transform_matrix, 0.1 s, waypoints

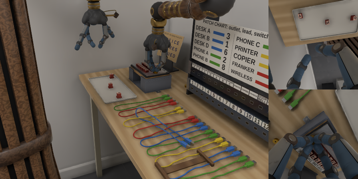R 626 5 120, 1 5 -100, 18 98 5, 7, tips 0 -13 177, 14 -1 178, 0 14 178, -15 1 178. L 452 263 225, 0 0 -100, 28 -96 0, 22, tips 0 21 179, 146 0 158, 0 -21 179, -146 0 157. Camera -273 -792 550, 62 66 -42, 73 -69 0
right matrix: -0.983 0.183 0.012 0.626 0.184 0.982 0.046 0.005 -0.003 0.048 -0.999 0.120; gripper: 0.007; thumb: 0.000 -0.013 0.177; index: 0.014 -0.001 0.178; middle: 0.000 0.014 0.178; ring: -0.015 0.001 0.178
left matrix: 0.959 0.282 0.004 0.452 0.282 -0.959 -0.001 0.263 0.004 0.002 -1.000 0.225; gripper: 0.022; thumb: 0.000 0.021 0.179; index: 0.146 0.000 0.158; middle: 0.000 -0.021 0.179; ring: -0.146 0.000 0.157

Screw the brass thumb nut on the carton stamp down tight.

right matrix: -0.818 0.574 0.022 0.625 0.575 0.818 0.033 0.004 0.001 0.040 -0.999 0.115; gripper: 0.003; thumb: 0.000 -0.012 0.177; index: 0.011 0.000 0.176; middle: 0.000 0.011 0.176; ring: -0.011 0.000 0.175
left matrix: 0.959 0.282 0.004 0.452 0.282 -0.959 -0.001 0.263 0.004 0.002 -1.000 0.224; thumb: 0.000 0.020 0.178; index: 0.145 0.000 0.158; ring: -0.144 0.000 0.159
